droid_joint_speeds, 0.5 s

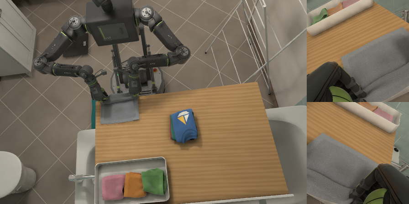R joints 81 47 -83 121 59 -74 80, 451 -98 905, -12 23 -97, 99 4 -11, 0, tips 14 37 125, 22 51 126, 2 50 126, -13 47 122, -27 49 109. L joints 69 37 -69 122 51 -89 84, 440 60 906, -11 -24 -97, -99 -3 12, 0, tips 15 -36 125, 21 -50 126, 2 -50 125, -12 -47 122, -28 -49 109. Torso joints 359. Base. Camera 1077 297 2248, -38 -7 -92, 8 99 -11

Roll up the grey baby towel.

[0.09, -0.21, 0.07, -0.57, 0.65, -0.19, -0.39, 1.00, 0.000, 0.000, 0.000, 0.000, 0.000, 0.000, 0.000, 0.000, 0.000, 0.000, 0.000, 0.000, 0.000, 0.000, 0.000, 0.13, -0.15, 0.08, -0.54, 0.57, -0.10, -0.29, 1.00, 0.000, 0.000, 0.000, 0.000, 0.000, 0.000, 0.000, 0.000, 0.000, 0.000, 0.000, 0.000, 0.000, 0.000, 0.000, 0.003, 0.000, 0.000, 0.000]
